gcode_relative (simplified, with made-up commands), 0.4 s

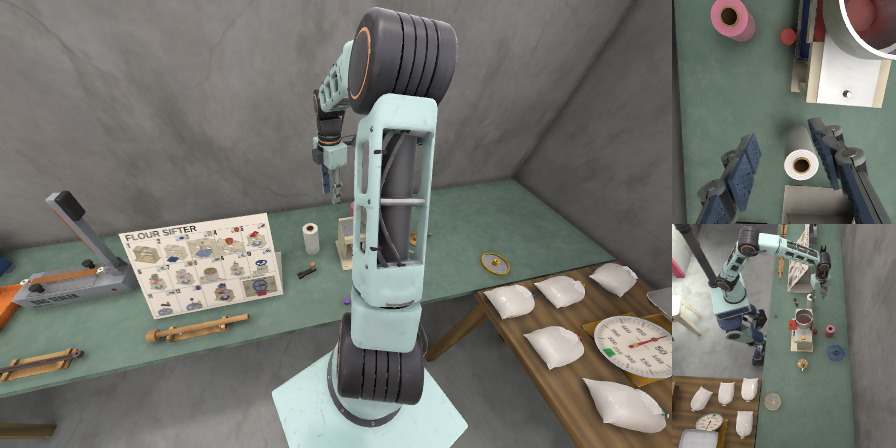R 507 -206 248, -1 0 -100, -100 -1 1, 52. Base. Camera -12 93 727, 59 -36 -73, -52 -85 0

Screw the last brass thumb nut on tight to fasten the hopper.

G91 G1 X57.8 Y72.1 Z-45.4 A0.0 B-0.3 C41.2 S51.5
